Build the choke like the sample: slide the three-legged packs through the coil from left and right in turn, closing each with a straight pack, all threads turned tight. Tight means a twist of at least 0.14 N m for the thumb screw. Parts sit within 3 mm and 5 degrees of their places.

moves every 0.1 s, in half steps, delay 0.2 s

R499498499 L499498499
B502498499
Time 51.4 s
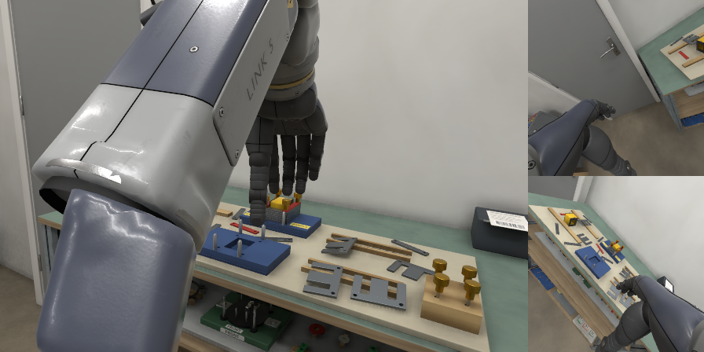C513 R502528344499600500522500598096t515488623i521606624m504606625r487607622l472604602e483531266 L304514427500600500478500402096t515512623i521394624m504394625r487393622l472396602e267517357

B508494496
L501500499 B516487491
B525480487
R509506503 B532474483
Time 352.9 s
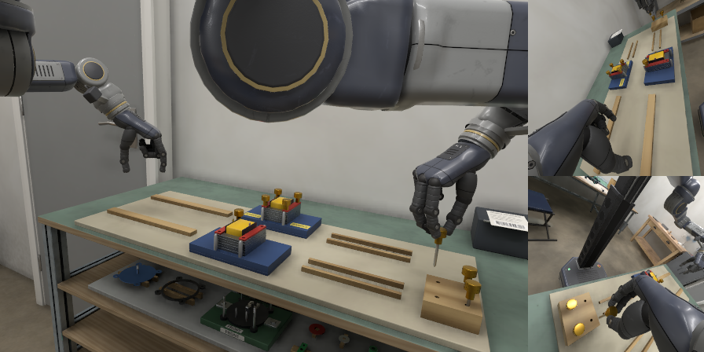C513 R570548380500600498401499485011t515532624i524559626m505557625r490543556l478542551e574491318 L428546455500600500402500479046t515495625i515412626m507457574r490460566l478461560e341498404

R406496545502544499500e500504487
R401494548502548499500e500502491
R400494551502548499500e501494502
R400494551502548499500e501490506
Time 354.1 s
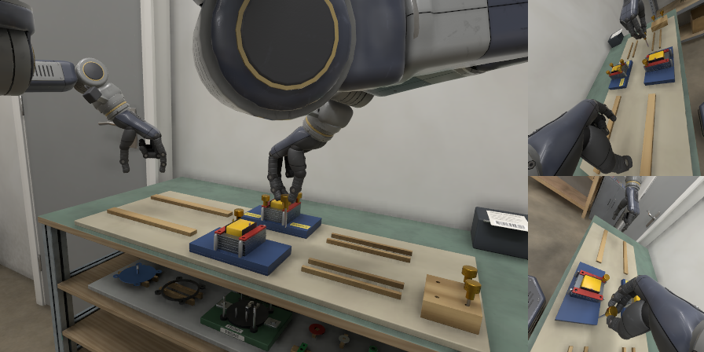C513 R509546412501600498434502575011t515532624i524559626m505557625r490543556l478542551e571477331 L427546455500600500402500479046t515495625i515412626m507457574r490460566l478461560e341498404

R473496512503514501500e489500531
R488498504
R497498499
hold
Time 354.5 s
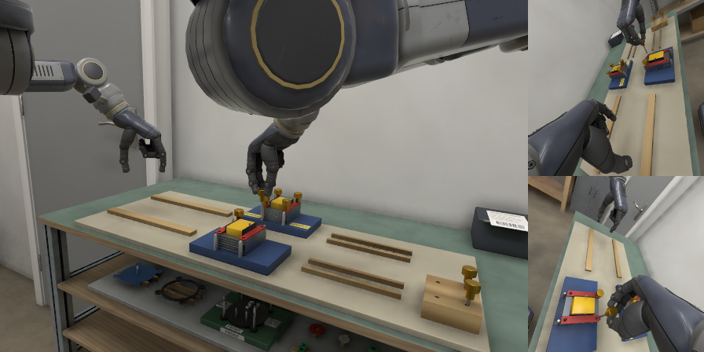C513 R500545417501600499446501584010t514532624i525558625m505557625r490543556l478542551e567473342 L427546455500600500402500479046t515495625i515412626m507457574r490460566l478461560e341498404

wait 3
R501500497
R503500496
hold
hold
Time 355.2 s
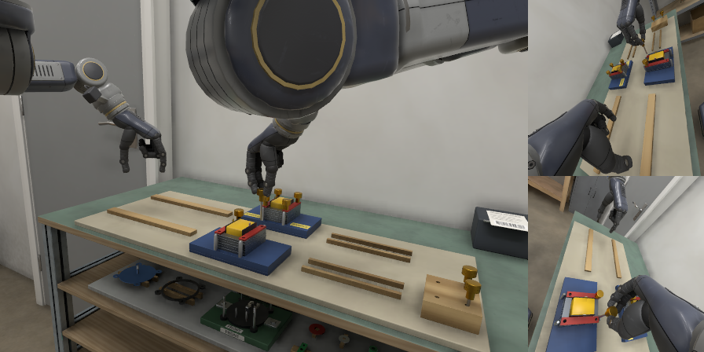C513 R500545417501600500446501584010t514532624i525558625m505557625r490543556l478542551e567473342 L427546455500600500402500479046t515495625i515412626m507457574r490460566l478461560e341498404

hold
R499500498500502500500
R501504497
R501506497499500498500
R500506496
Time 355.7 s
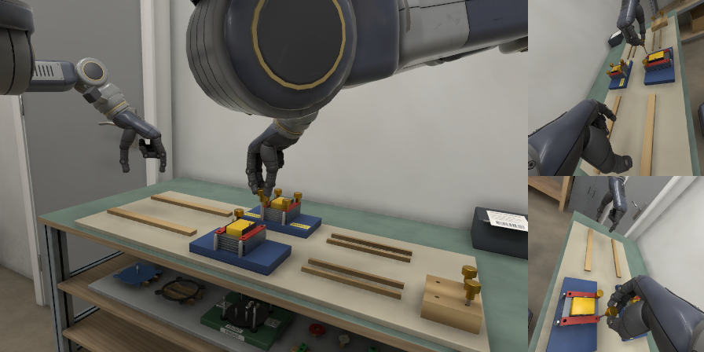C513 R500546417501600500447501585010t514532624i525558625m505557625r490543556l478542551e567473342 L427546455500600500402500479046t515495625i515412626m507457574r490460566l478461560e341498404

R500506496
R499508498498500501500t504522492
R499510498
R501510497
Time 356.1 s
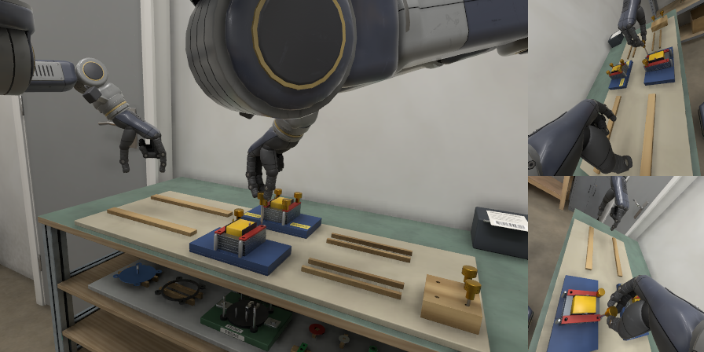C513 R500547417501600499447502585010t514532624i525558625m505557625r490543556l478542551e567473342 L427546455500600500402500479046t515495625i515412626m507457574r490460566l478461560e341498404

R501510497
R501510497
R499510498
R499510498
